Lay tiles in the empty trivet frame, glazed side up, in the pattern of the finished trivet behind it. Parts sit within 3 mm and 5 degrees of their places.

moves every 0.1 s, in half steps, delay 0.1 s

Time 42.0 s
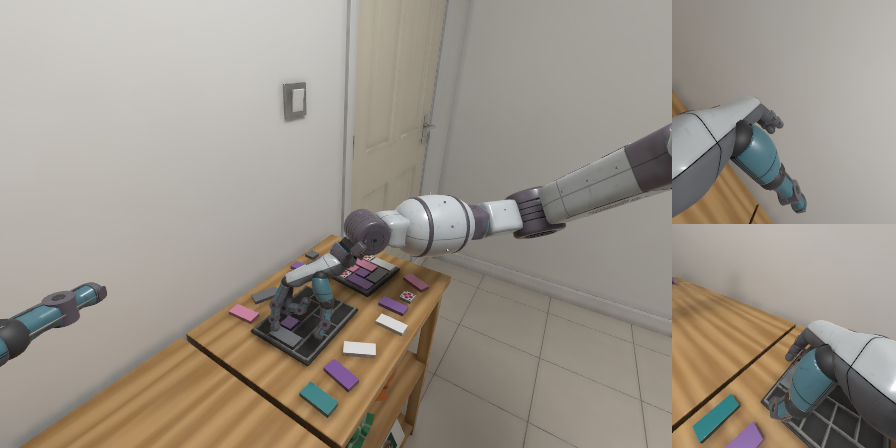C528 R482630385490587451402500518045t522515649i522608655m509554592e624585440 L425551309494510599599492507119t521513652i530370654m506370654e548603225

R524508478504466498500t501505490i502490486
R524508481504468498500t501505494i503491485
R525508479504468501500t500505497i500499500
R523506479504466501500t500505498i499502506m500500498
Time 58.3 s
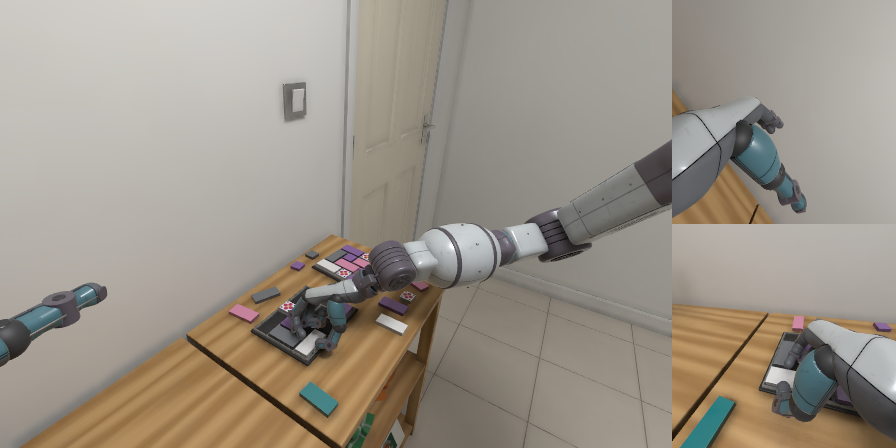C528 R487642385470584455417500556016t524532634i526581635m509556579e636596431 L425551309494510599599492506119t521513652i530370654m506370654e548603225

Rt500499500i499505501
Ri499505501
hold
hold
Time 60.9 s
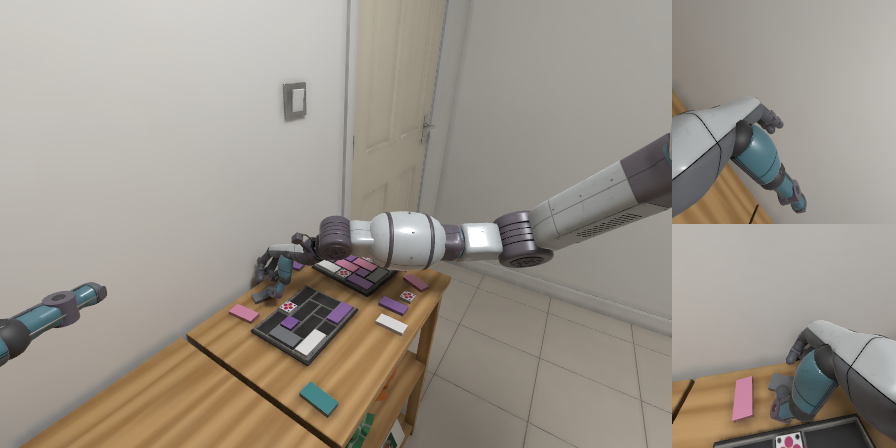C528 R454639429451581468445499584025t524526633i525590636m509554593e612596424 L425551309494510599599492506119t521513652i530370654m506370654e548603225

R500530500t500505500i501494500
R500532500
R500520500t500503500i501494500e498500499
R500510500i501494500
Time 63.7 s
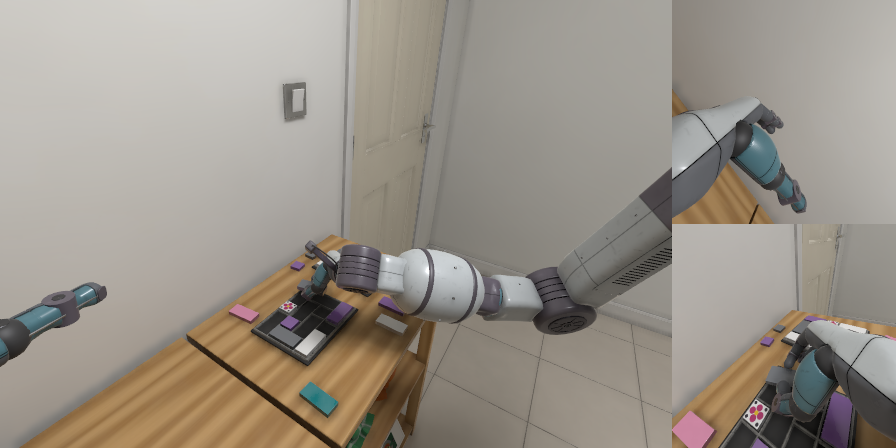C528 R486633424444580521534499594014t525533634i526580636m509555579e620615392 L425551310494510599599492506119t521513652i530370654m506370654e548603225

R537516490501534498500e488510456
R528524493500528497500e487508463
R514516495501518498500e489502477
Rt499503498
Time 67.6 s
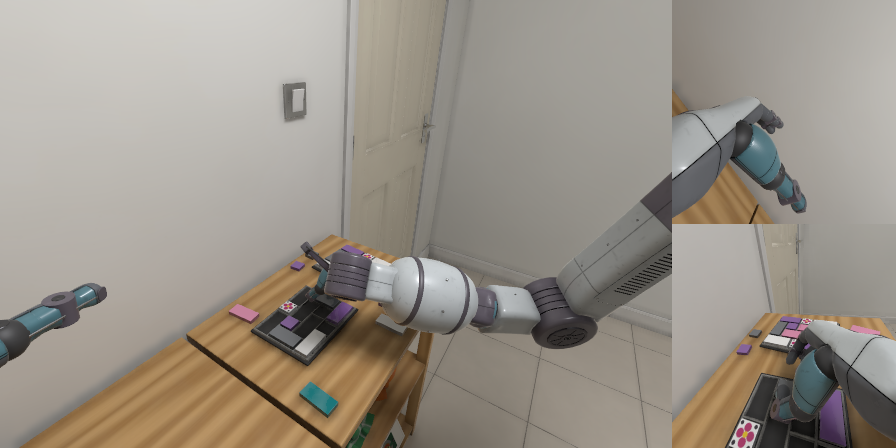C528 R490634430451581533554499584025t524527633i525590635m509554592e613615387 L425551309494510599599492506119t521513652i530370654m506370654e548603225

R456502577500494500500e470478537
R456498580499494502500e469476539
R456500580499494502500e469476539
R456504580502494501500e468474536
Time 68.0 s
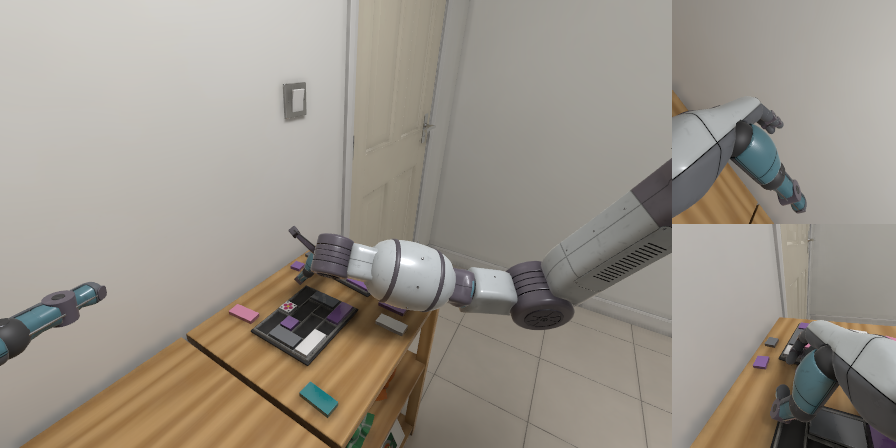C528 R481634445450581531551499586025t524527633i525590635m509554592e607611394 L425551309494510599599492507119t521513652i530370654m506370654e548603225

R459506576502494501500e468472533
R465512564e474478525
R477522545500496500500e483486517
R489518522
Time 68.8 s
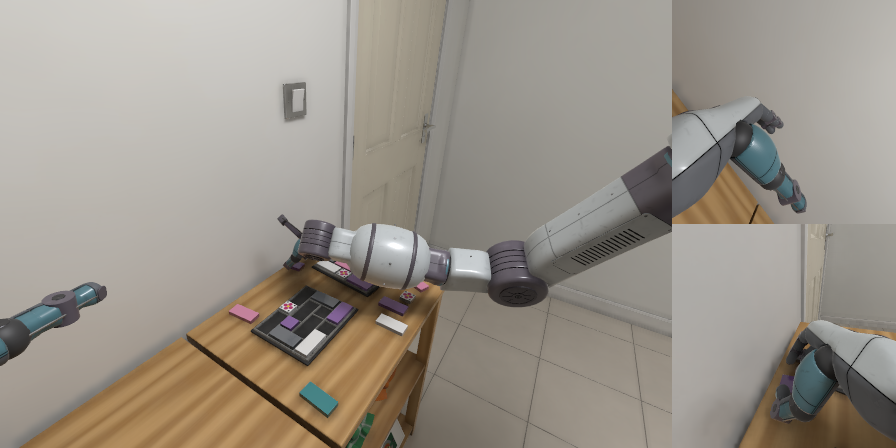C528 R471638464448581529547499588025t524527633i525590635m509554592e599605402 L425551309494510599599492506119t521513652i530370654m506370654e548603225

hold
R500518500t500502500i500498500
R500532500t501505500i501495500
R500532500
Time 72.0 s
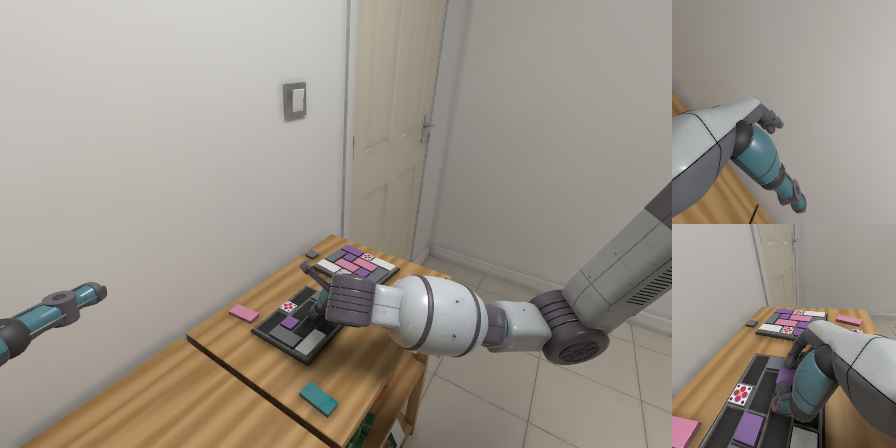C528 R492637412451580533555499584014t524533634i526580636m509555581e616619376 L425551310494510599599492506119t521513652i530370654m506370654e548603225

hold
hold
R500508500500502500500
R501516498500504500500
R501518498
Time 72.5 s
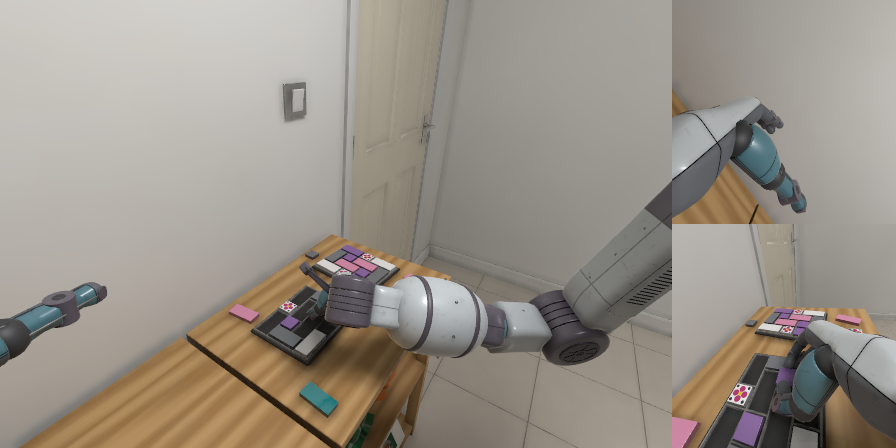C528 R492638412451580534556499583013t524533634i526580636m509555583e615619376 L425551310494510599599492506119t521513652i530370654m506370654e548603225

R498514499
R500510500
R500506500
hold
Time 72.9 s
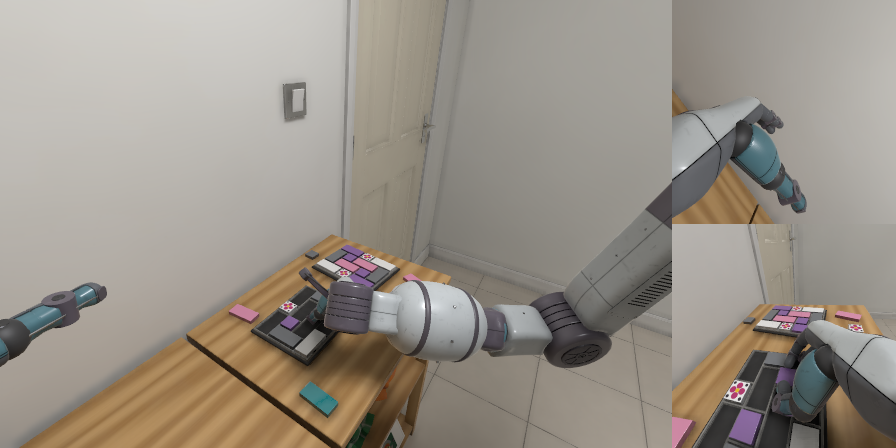C528 R492641412451580534556499583013t524533634i527580636m509555583e616619375 L425551310494510599599492506119t521513652i530370654m506370654e548603225

Ri500496499
hold
hold
Rt500501499i500498499
Rt500501500i501500500
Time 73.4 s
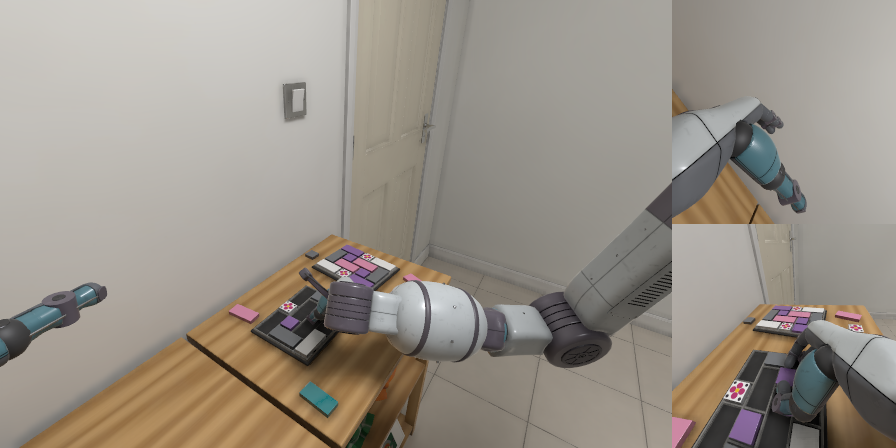C528 R492641412451580534556499583013t524533634i526580636m509555583e616619375 L425551309494510599599492506119t521513652i530370654m506370654e548603225

Rt500499500i500501500
hold
Rt500498500i499502500
Rt500498500i500503500
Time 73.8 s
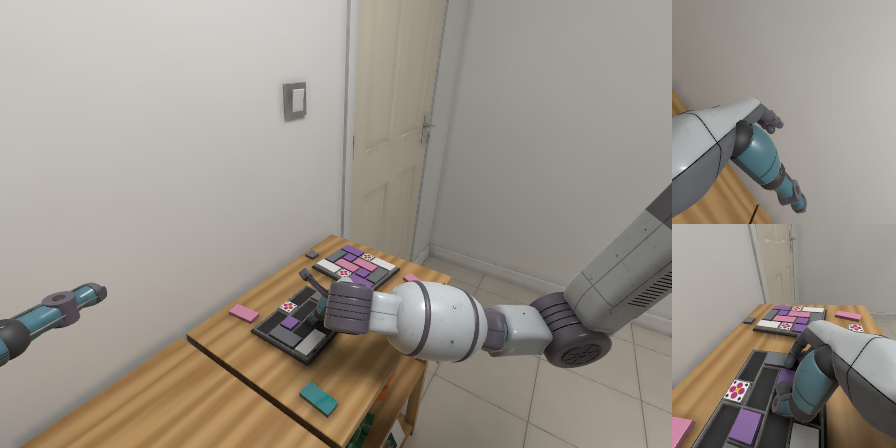C528 R492641412451580534556499583015t524532634i526580635m509555583e616619375 L425551309494510599599492506119t521513652i530370654m506370654e548603225

R500502500t500497500i499505500
Rt500499500
Ri499504501
Ri500503501
hold
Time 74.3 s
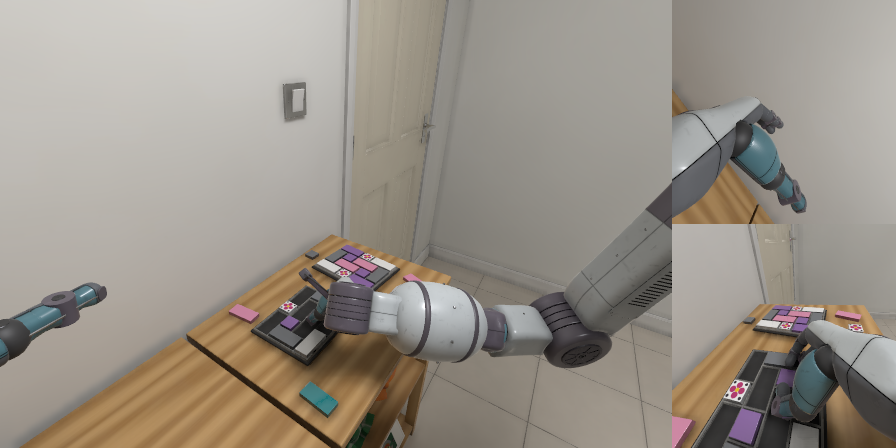C528 R492641412451580534556499583019t524530634i526585635m509555583e616619375 L425551309494510599599492506119t521513652i530370654m506370654e548603225

hold
R500490500t500497500i499507501m500500503
R497480500t500496500i498510501m500500506
R484470501498498499500t500496499i499506500m500500507e478492509
R467470501496498495500i499500499m500500506e461488509
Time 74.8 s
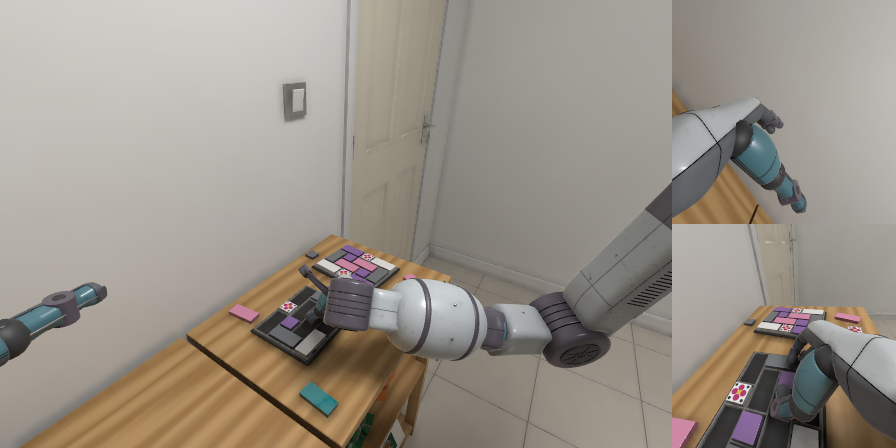C528 R492638412451580534556499583026t524527634i525593636m509554587e615619375 L425551310494510599599492506119t521513652i530370654m506370654e548603225

R443480500496496492500i500497499e439482502
R424494499494494491500m500500502e422474497
R410498498493494490500e412466495
R406498500493494490500m500500501e406460493
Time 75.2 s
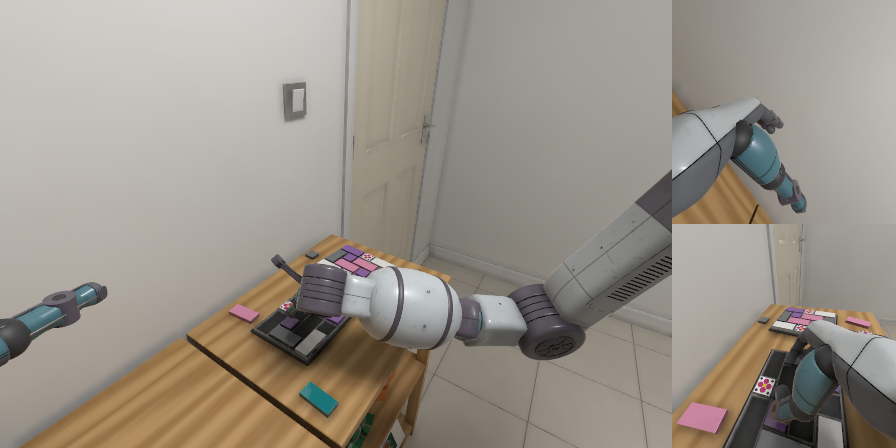C528 R479635412455584530554499584026t524526633i525591635m509554592e603615376 L425551309494510599599492507119t521513652i530370654m506370654e548603225

R405500497494494491500e407458491
R407500498494494491500e407452491
R405502497494494491500e407444491
R408506497494494491500e410438491
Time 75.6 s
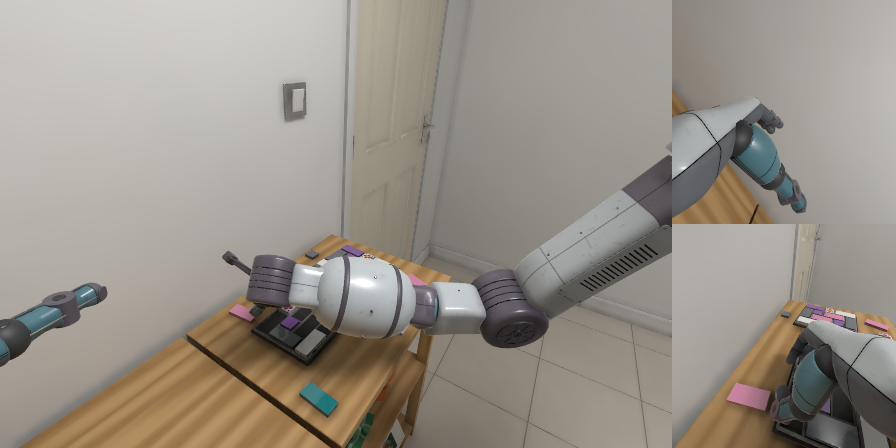C528 R458635412461589524550499586026t524526633i525590635m509554593e582605374 L425551310494510599599492507119t521513652i530370654m506370654e548603225

R425514497494494491500
R448520499495496494500
R474514501497498498500
hold
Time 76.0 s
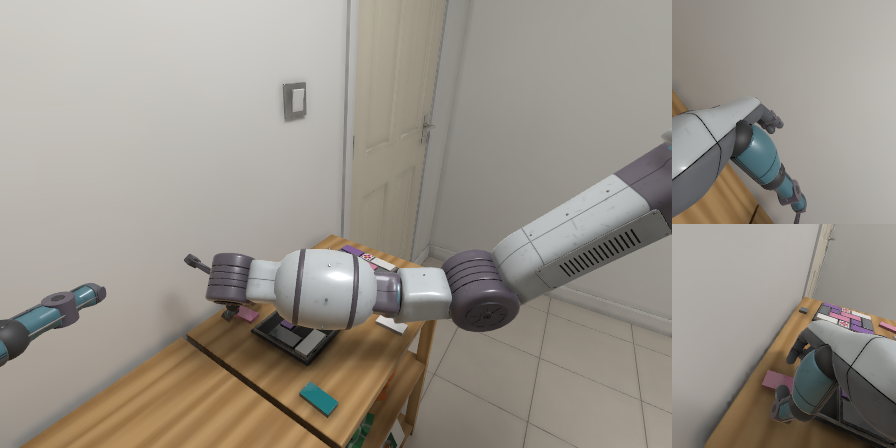C528 R444638412466592520548499588026t524526633i525590635m509554593e565593372 L425551309494510599599492507119t521513652i530370654m506370654e548603225

R500500500
hold
hold
hold
hold
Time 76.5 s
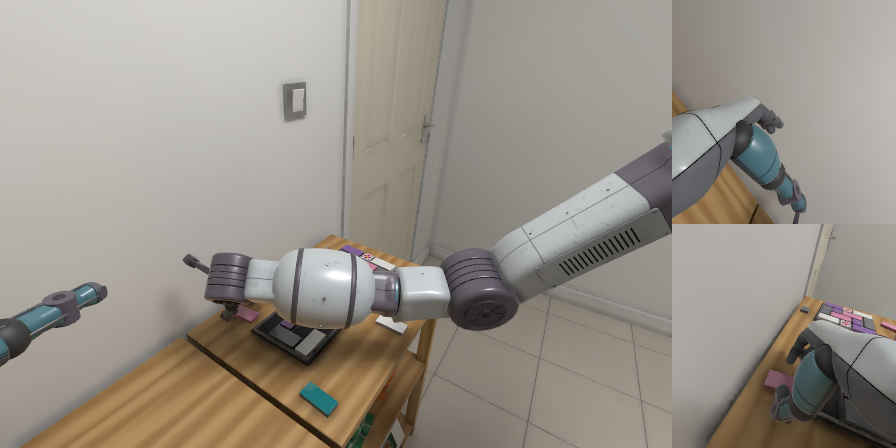C528 R444638412466592519548499588026t524526633i525590635m509554593e564593372 L425551309494510599599492506119t521513652i530370654m506370654e548603225

R500516500t500502500i500499500
R500530500t500505500i500495500e500500510
R500530500e500498517
R499518502t500504500i501495500e501496516
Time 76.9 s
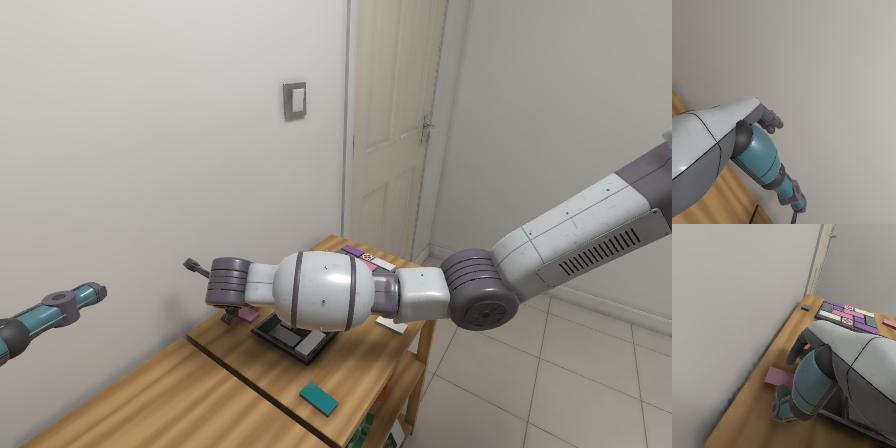C528 R444641412466592519548499588023t524528633i525589635m509554593e564592373 L425551309494510599599492506119t521513652i530370654m506370654e548603225

R500508500500498500500i501495500
R501504498i501495500
Rt500502500i500496500
Rt500503500i500496500
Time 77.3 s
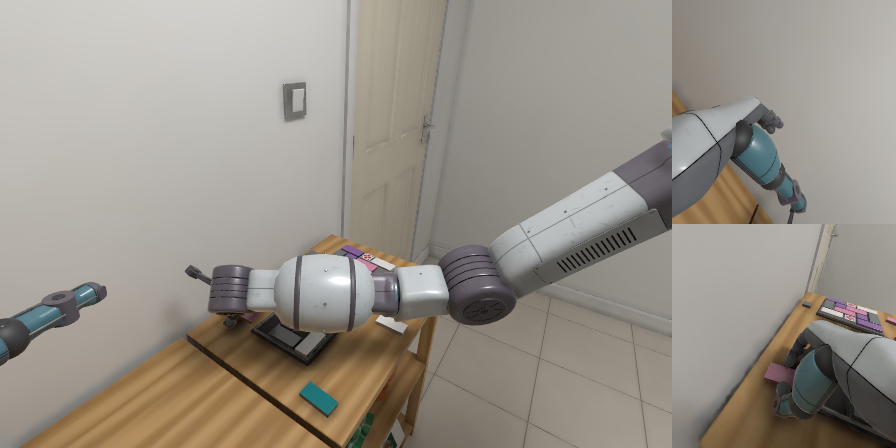C528 R444644412466592519547499588016t524532633i526582635m509554593e565592375 L425551310494510599599492506119t521513652i530370654m506370654e548603225

Rt500504500i500496500
Rt500499500i500499500
R500500500t500501499i500498499m500500499
R499492502t500504498i501496498m500499496
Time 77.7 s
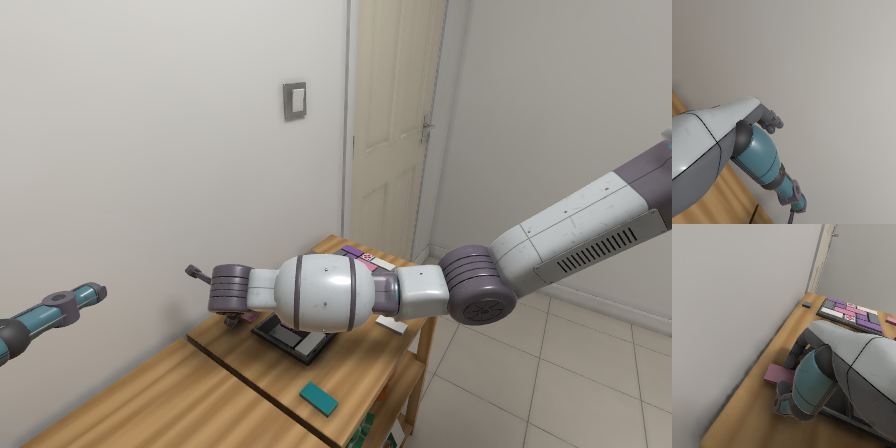C528 R444644412466592519547499588014t524533633i526580635m509554593e565592375 L425551310494510599599492506119t521513652i530370654m506370654e548603225

R500480500i501495498
R504466501500492500500t500506498i501494498m500500496
R513460502500482500500m500500496
R524466505500472500500m500500496
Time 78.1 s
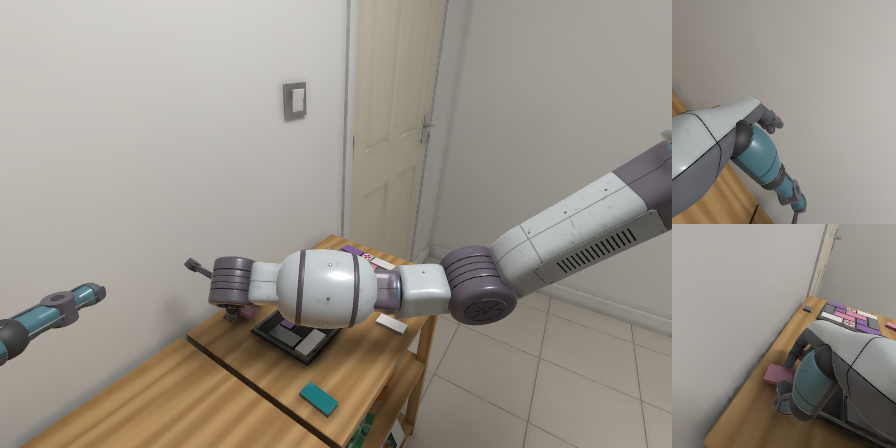C528 R445638412465592517541499591013t524534634i526580636m509554587e568594377 L425551309494510599599492506119t521513652i530370654m506370654e548603225

R532476507500466500500m500500496
R535482506500462500500e571536555
R535486506499462502500i501493497m500500496e571528562
R535492506499462502500e572518571
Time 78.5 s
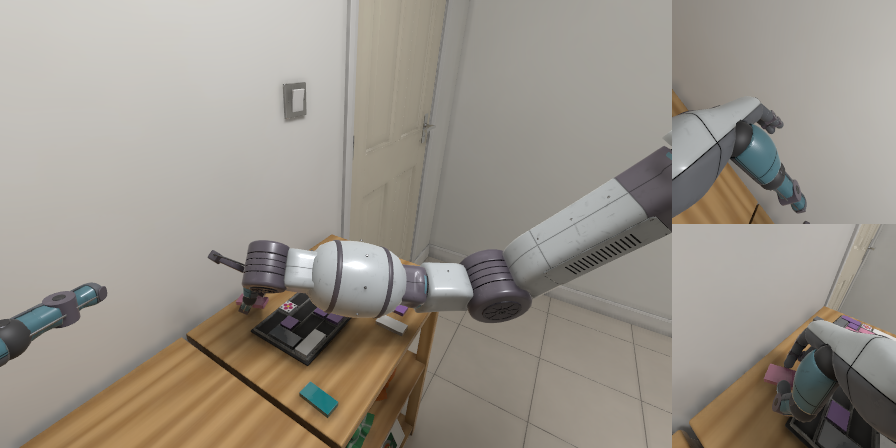C528 R451633412462592509519498598013t524534634i526580636m509554583e579601385 L425551310494510599599492506119t521513652i530370654m506370654e548603225

R536498504500462500500m500501497e572514568
R536500504498462499500e569512561
R536502504497462500500
R535498506499460502500m500501498
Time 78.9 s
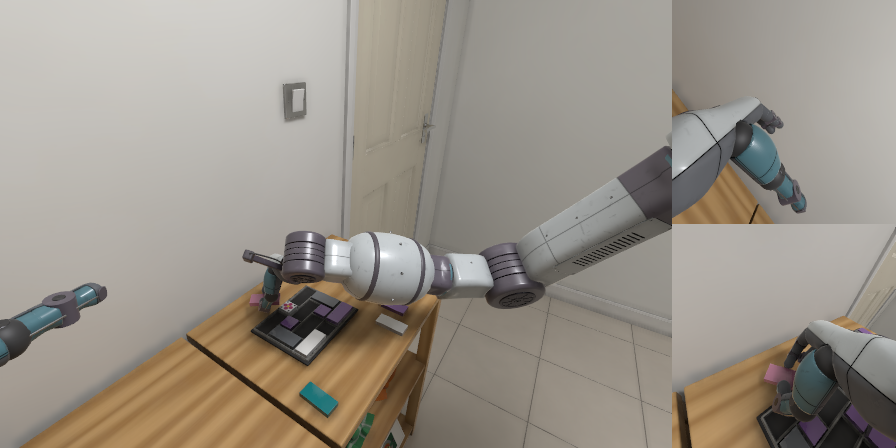C528 R459633412462592498491499600013t524534634i526580636m509555580e594604398 L425551310494510599599492506119t521513652i530370654m506370654e548603225

R535498506499460502500
R535500506497462500500
R535500506498462499500e559486561
R535500506498462499500e557480564
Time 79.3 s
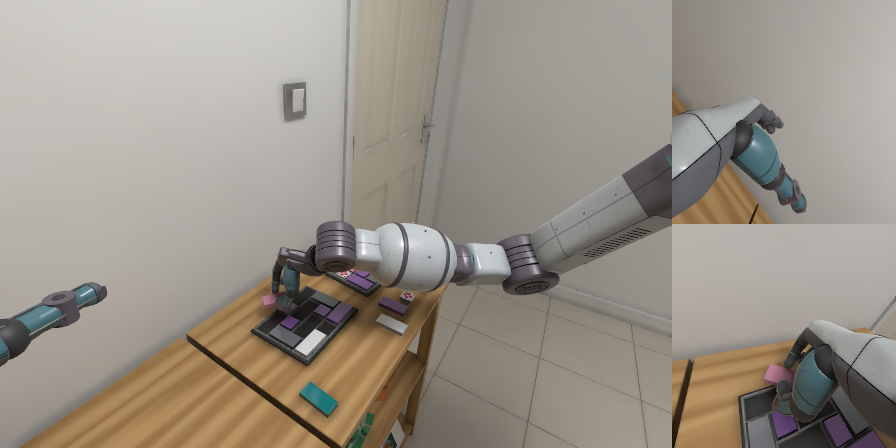C528 R468633412465592485459499591014t524534634i526580636m509556578e612603413 L425551309494510599599492506119t521513652i530370654m506370654e548603225

R534500505499462502500e555476563
R534502505497462500500e553474559
R534502505498462499500
R534504505498460499500
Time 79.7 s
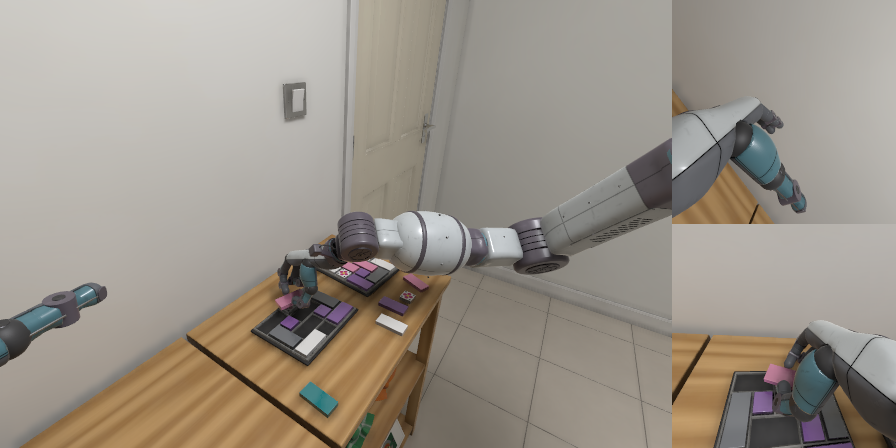C528 R475633413470593477438499579014t524534634i526580636m509556578e620600423 L425551310494510599599492506119t521513652i530370654m506370654e548603225

R534512505497462500500
R527516507497466500500
R518520506499472502500
R508514503499484502500
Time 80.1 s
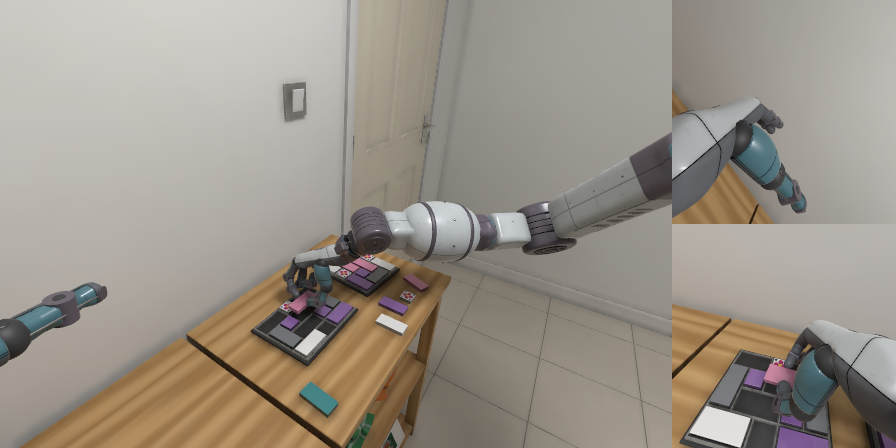C528 R482637413478593470418499558014t524534634i526580636m509556578e630592435 L425551310494510599599492506119t521513652i530370654m506370654e548603225

R502506501
hold
hold
hold
hold
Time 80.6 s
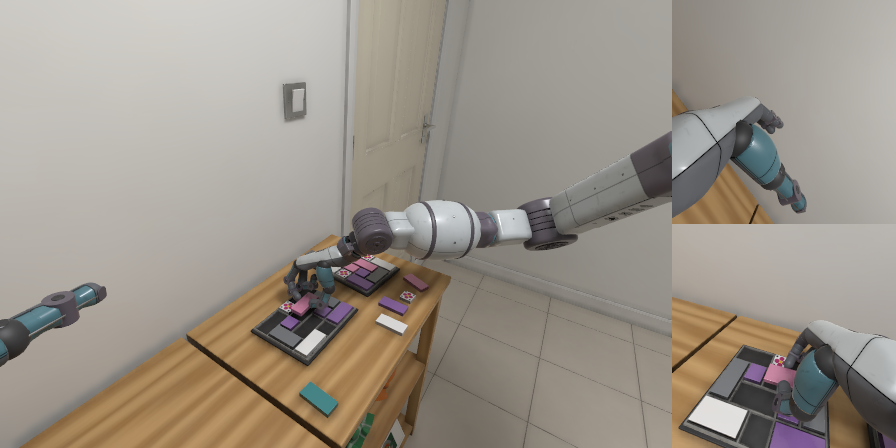C528 R482637413478592469417499556014t524534634i526580636m509556578e631591435 L425551310494510599599492506119t521513652i530370654m506370654e548603225

hold
R500508500
R500514500
R500518500
R500516500
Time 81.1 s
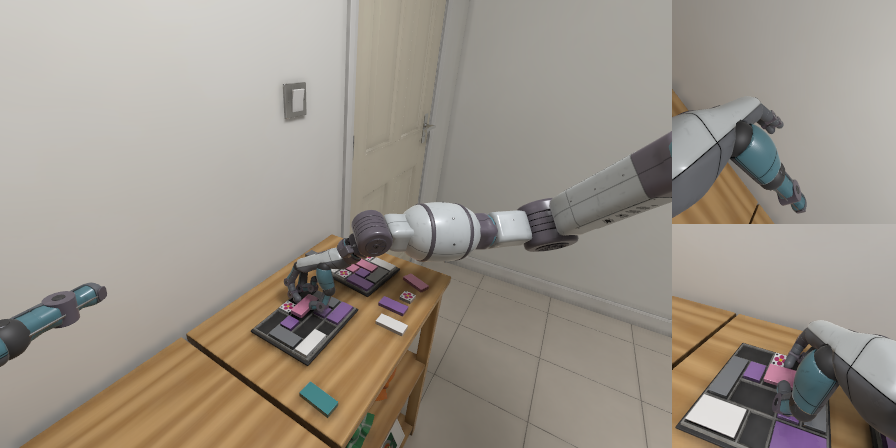C528 R482639413478592469417500556014t524534634i526580636m509556578e631592435 L425551309494510599599492506119t521513652i530370654m506370654e548603225

R500512500
R500506500
R500504500500502500500
hold
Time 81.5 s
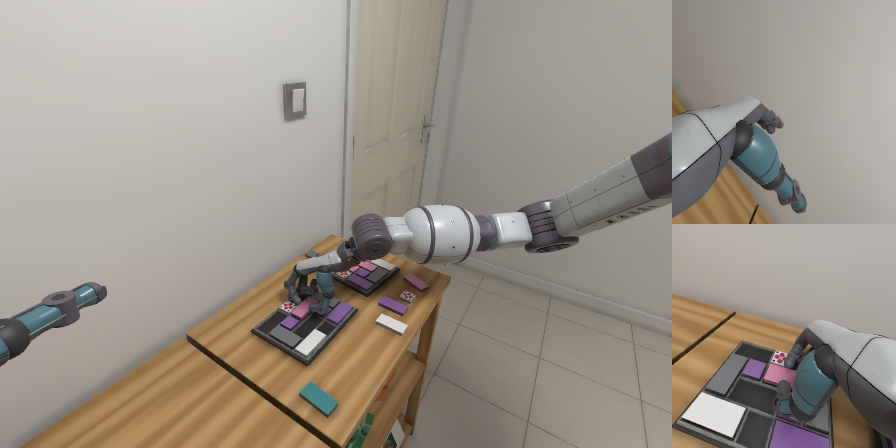C528 R482641413478592469417499556014t524534634i526580636m509556578e631592434 L425551309494510599599492506119t521513652i530370654m506370654e548603225

hold
hold
Rt500504498i501495498
Rt500501499i500498499
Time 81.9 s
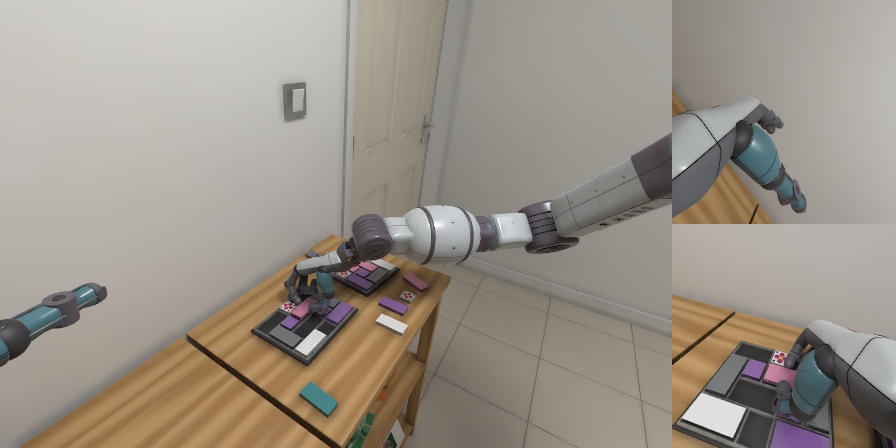C528 R482641413478592469417500556014t524534634i526580636m509556578e631592434 L425551309494510599599492506119t521513652i530370654m506370654e548603225

Rt500499500i500501500
hold
Rt500498500i500501500
Ri500502500
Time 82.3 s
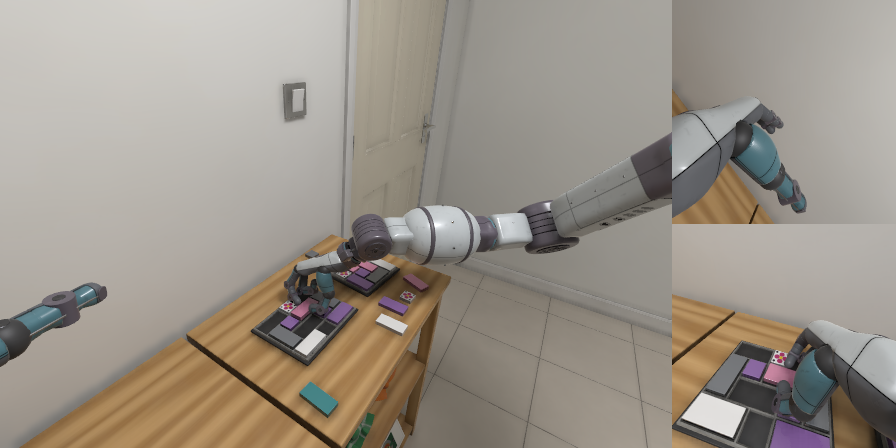C528 R482641413478592469417500556015t525533633i526581636m509556578e631593434 L425551309494510599599492506119t521513652i530370654m506370654e548603225

Rt500496501i500503500
hold
Rt499497500i499502500
hold
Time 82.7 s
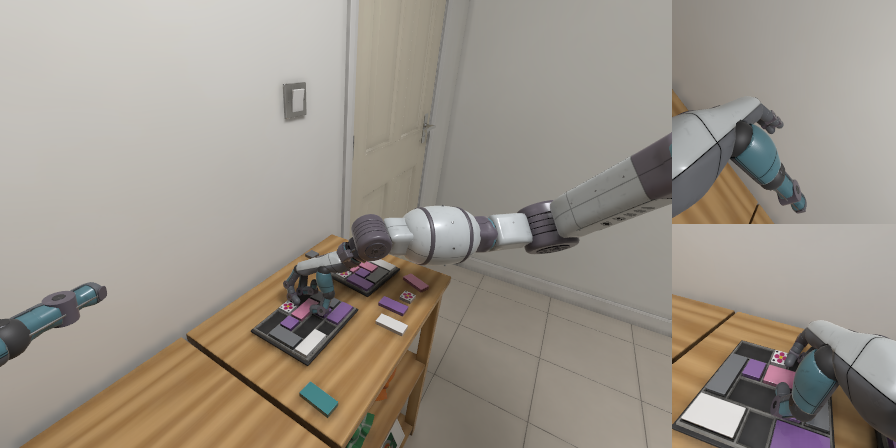C528 R482642413478592469417499556020t525530634i526584636m509556578e631593434 L425551310494510599599492506119t521513652i530370654m506370654e548603225

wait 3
R500490500t500497501i500504500m500499502
R504478501t500494501i499506500m500499507e503488512
R516468505499500502500t500497500m500501508
R536466509496500502500t500500499m500500507
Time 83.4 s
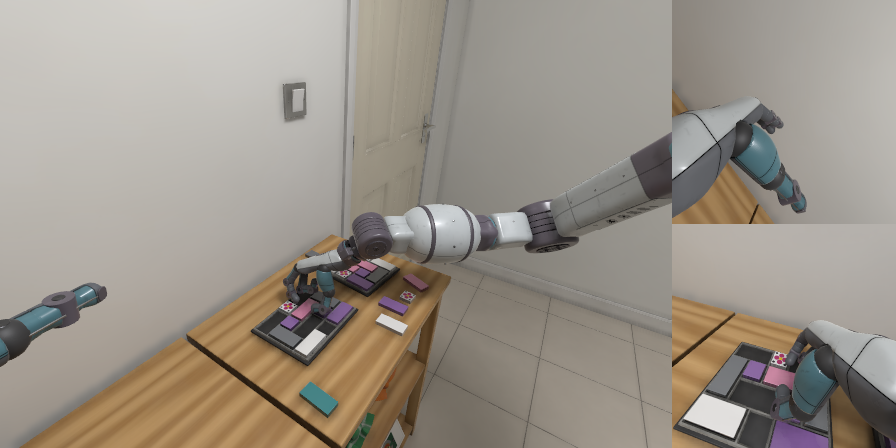C528 R482639413478592469418499557025t524526634i525588636m509555581e631592435 L425551309494510599599492506119t521513652i530370654m506370654e548603225

R564480517496500502500m500500507
R587490524495502504500m500499506
R601500528492502504500t500501500
R606500528492502504500m500500502e610450539
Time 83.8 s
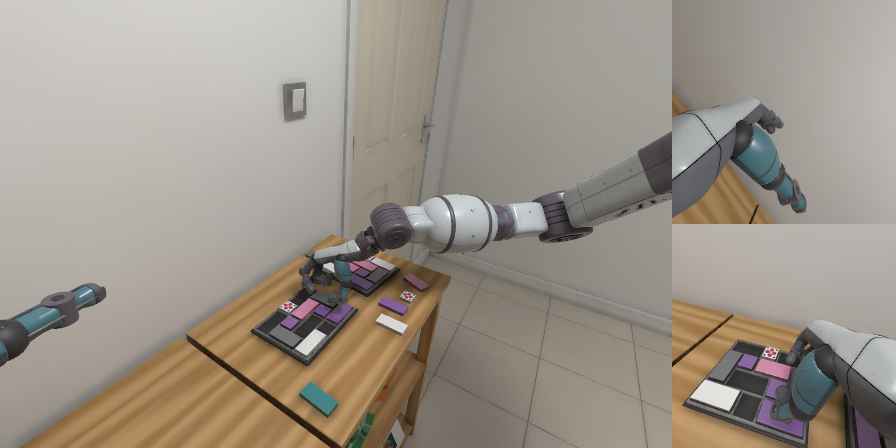C528 R498635417475591466418499558026t524526633i525590636m509555591e651585442 L425551309494510599599492506119t521513652i530370654m506370654e548603225

R607500527493502502500e609438538
R607502527493502502500e607432534
R606502528494502505500e602420533
R607506529495502504500e588392545
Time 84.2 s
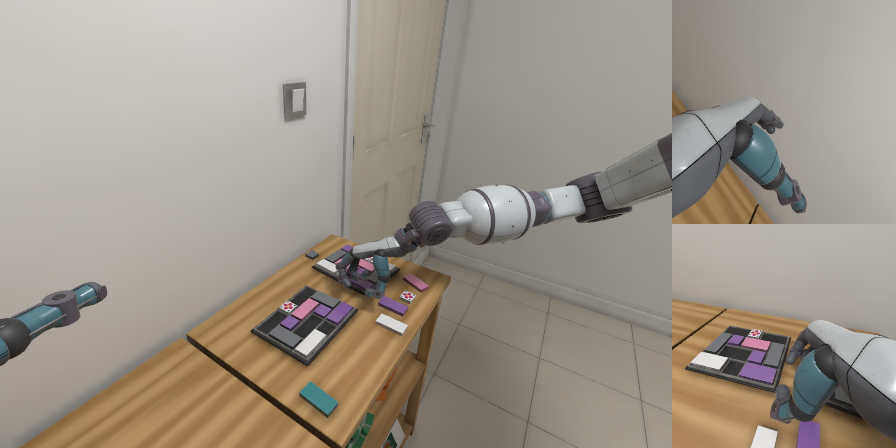C528 R518634422472589463419499559025t524526633i525590636m509555593e668575447 L425551309494509599599492506119t521513652i530370654m506370654e548603225

R600504526493502502500e565372553
R591508525493500502500e547374547
R580520519493500502500e542414524
R565522516e542456501
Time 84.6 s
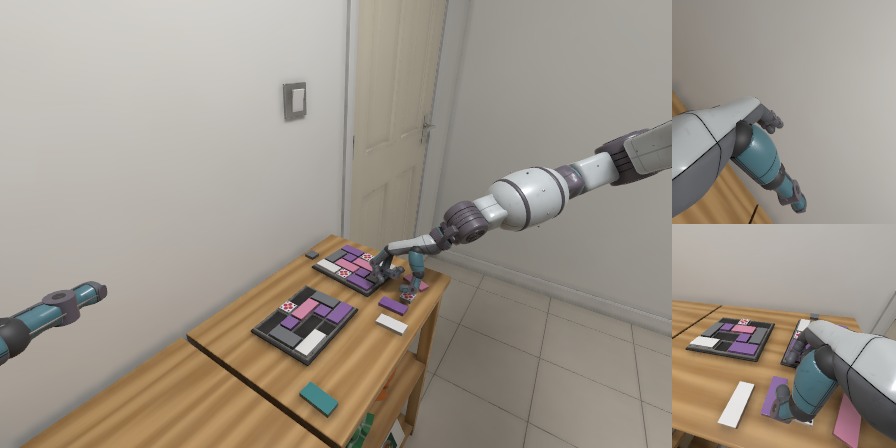C528 R540635427469586460420499560025t524526633i525590636m509555593e684551456 L425551309494510599599492506119t521513652i530370654m506370654e548603225

R543520512497500500500e529484494
R518508506e512494497
Re500500500
hold
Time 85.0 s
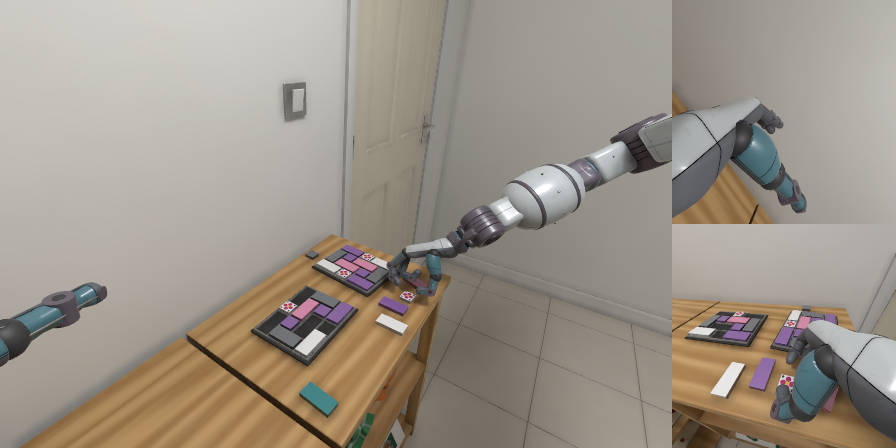C528 R550639429468584457420500560025t524526633i525590636m509555593e691545456 L425551309494510599599492506119t521513652i530370654m506370654e548603225

hold
hold
hold
hold
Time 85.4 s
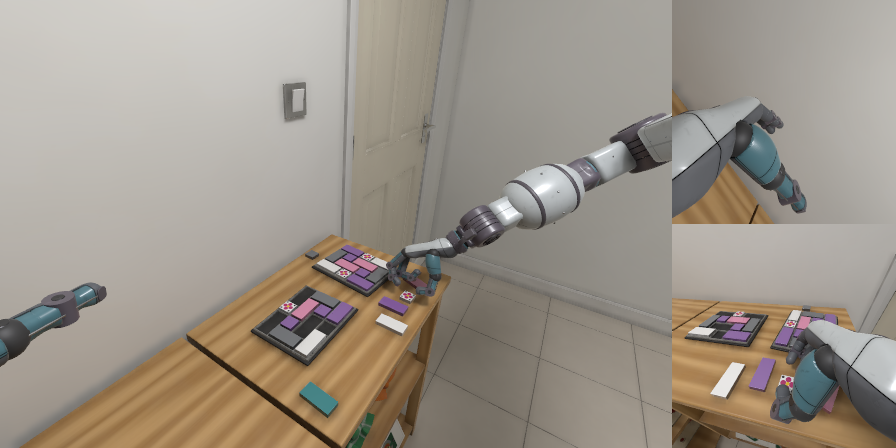C528 R549639429468585457420500560025t524526633i525590636m509555593e691545456 L425551309494510599599492506119t521513652i530370654m506370654e548603225

R500504500i500499499
R500516500t500504500i501496499
R502530501500502500500t500505500i501495500
R502530501i500495500
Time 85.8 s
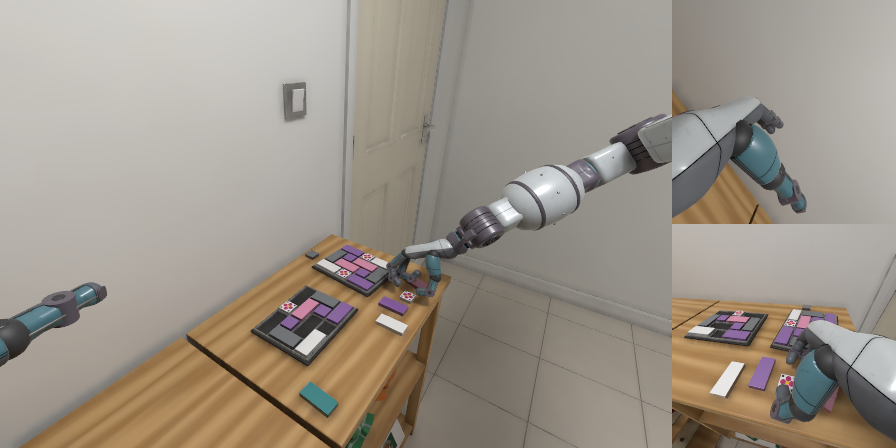C528 R549641429468585458420500560022t524528633i525588635m509555593e691548455 L425551309494510599599492506119t521513652i530370654m506370654e548603225

R500520500i500495500
Rt500502500i500495500
R500502500t500502500i501495500
R500500500t500503500i501495500
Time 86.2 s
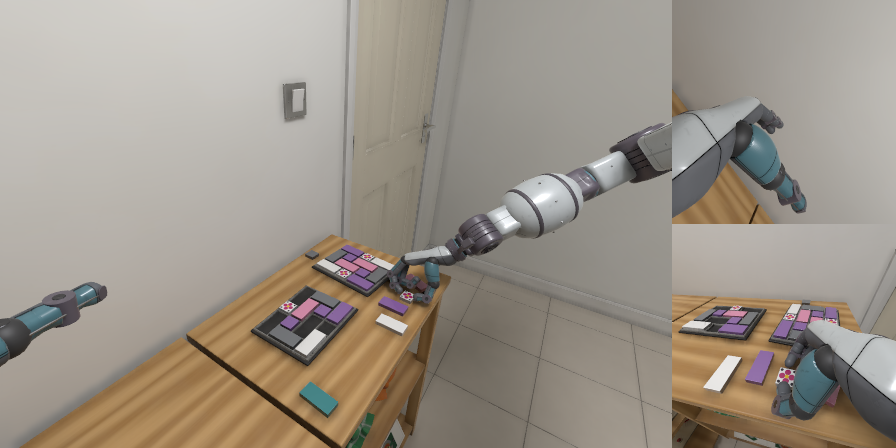C528 R550645429468585458421500561016t524532633i526582635m509555593e691551453 L425551310494510599599492506119t521513652i530370654m506370654e548603225

Rt500503500i501495500
Rt500500499i500499499
Rt500502498i500497498m500500498
R500500500t500505498i500496498m500499496
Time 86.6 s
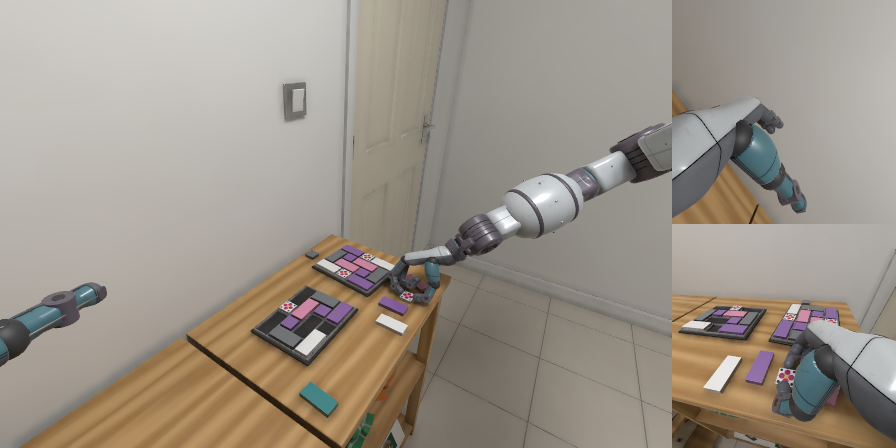C528 R550645429468585458421500561014t524533634i526579636m509555593e691551453 L425551309494510599599492506119t521513652i530370654m506370654e548603225

R500490500i501495498
R498478499t500506498i501493498m500500496
R486466492500498500500m500500496
R472462484m500500496
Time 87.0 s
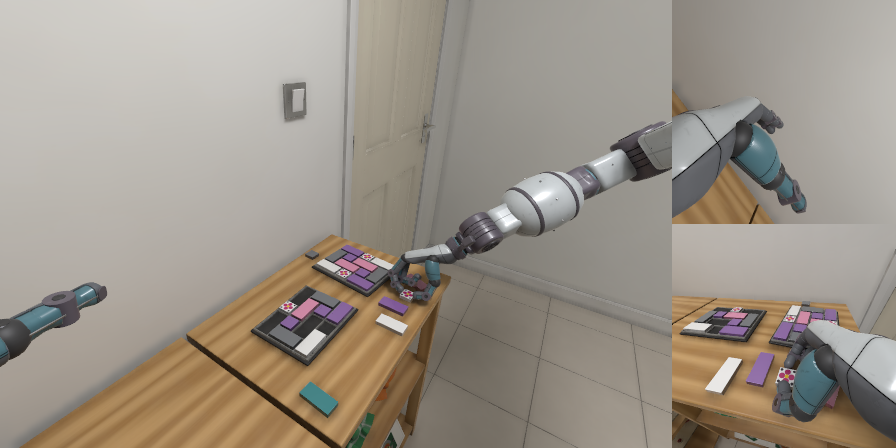C528 R549642429468585458421500561013t524533634i526580636m509554587e690548455 L425551310494510599599492506119t521513652i530370654m506370654e548603225

R450466470500498500500m500500496e473528500
R431476459500498500500e459560488
R420480451i501493497m500500496e445574484
R414482449500496500500e436574483
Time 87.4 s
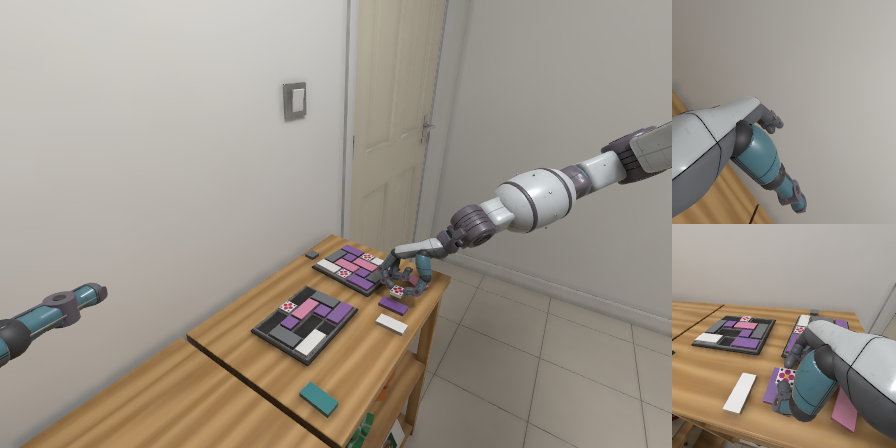C528 R539636423468585457420500560013t524533634i526580636m509554583e685554454 L425551310494510599599492506119t521513652i530370654m506370654e548603225

R415492447e431578476
R414490449499498502500m500501498
R416498448499498502500
R415502447500498500500
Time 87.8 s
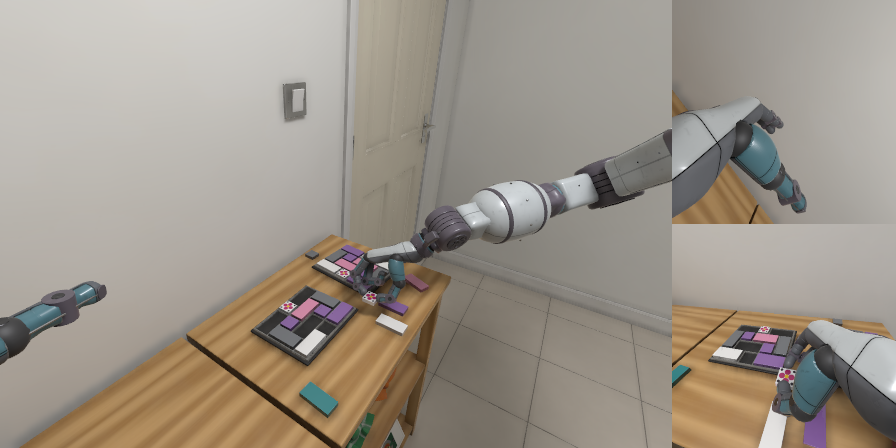C528 R518633411469584456418500558013t524533634i526580636m509555580e666575448 L425551310494510599599492507119t521513652i530370654m506370654e548603225

R414506449500498500500
R418510450502498501500
R432516460502498501500
R451518472
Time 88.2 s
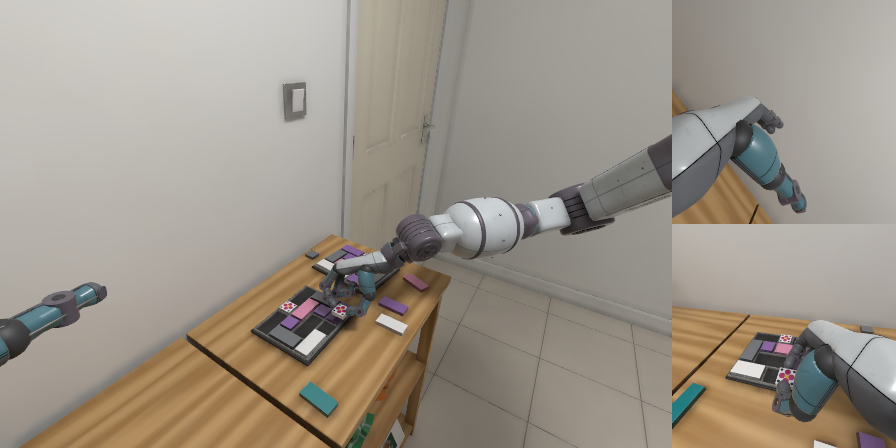C528 R502635401470585456417500556013t524533634i526580636m509555579e652585441 L425551310494510599599492507119t521513652i530370654m506370654e548603225

R476514485
hold
R502500501500500500500
hold
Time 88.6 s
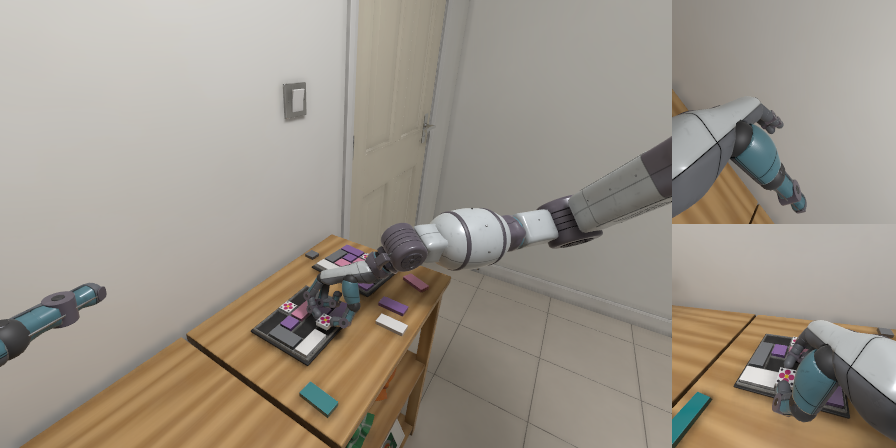C528 R495637397470585456417500556013t524533634i526580636m509555579e646590437 L425551310494510599599492506119t521513652i530370654m506370654e548603225

hold
hold
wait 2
R500508503
R500518503500502500500
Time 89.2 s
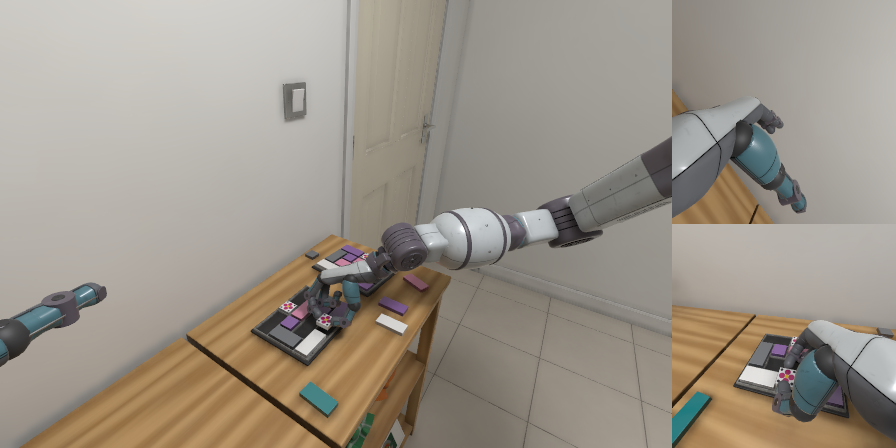C528 R495637397470585456417500556013t524533634i526580636m509555579e646590437 L425551309494510599599492506119t521513652i530370654m506370654e548603225

R500522500
R500518500
R499512502
R500508500
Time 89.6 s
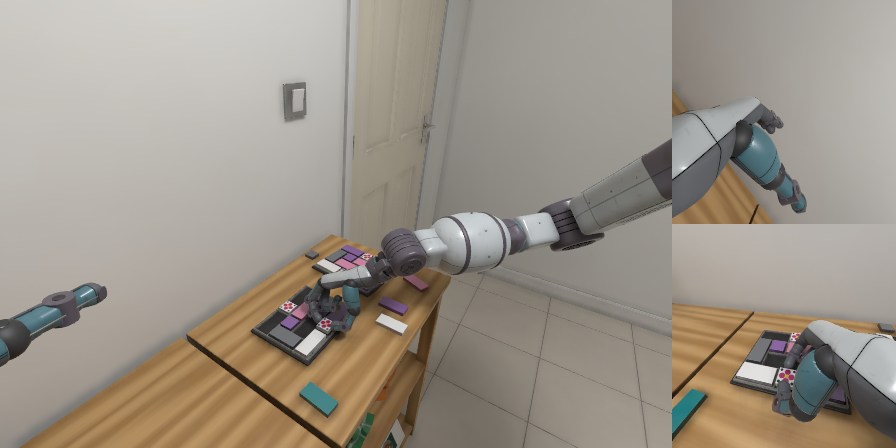C528 R495641398470585456417500556013t524533634i526580636m509555579e646591436 L425551309494510599599492506119t521513652i530370654m506370654e548603225

hold
hold
hold
hold
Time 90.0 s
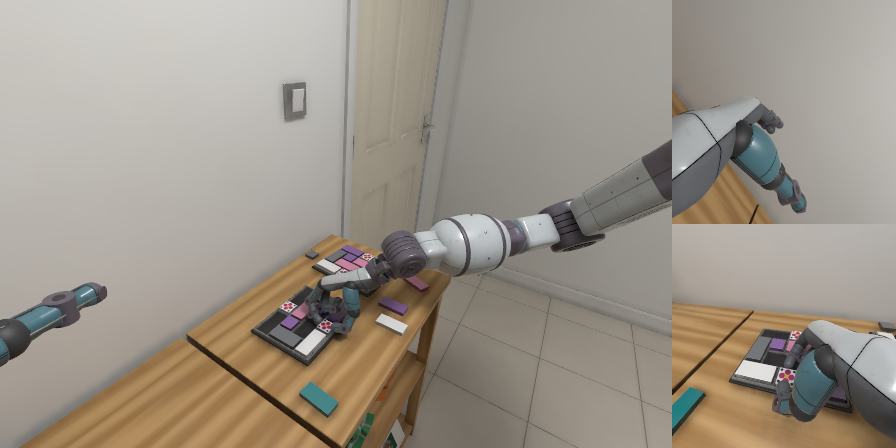C528 R495642398470585456417500556014t524533634i526580636m509555579e646592435 L425551310494510599599492506119t521513652i530370654m506370654e548603225

Rt500504498i501495497
Rt500501499i500498499
Rt500499500i500501500
hold
Rt500498500i500501500
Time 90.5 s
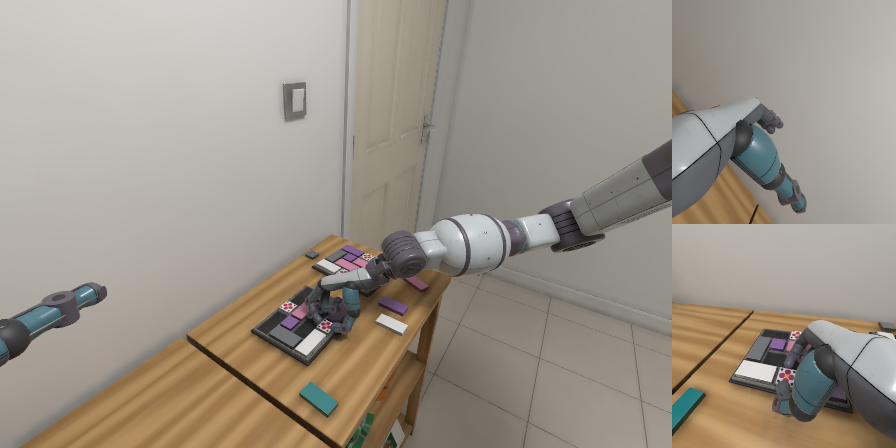C528 R495642398470585456417500556014t524533634i526580636m509555579e646592435 L425551309494510599599492506119t521513652i530370654m506370654e548603225

Rt500497500i499504500m500499503
Ri499505500m500500507
Rt500500499m500498509
Rm500500508
